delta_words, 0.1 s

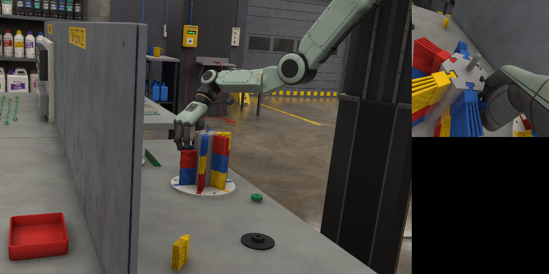R -27 389 1471, 0 100 -3, -65 -2 -76, 17, tips 20 37 148, 31 73 150, 8 74 149, -13 52 68. Base. Camera 510, 2 23 97, 100 -7 0

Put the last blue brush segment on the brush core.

R right 0 open 3t500499500i500501500m500502500r500500500 B500500500
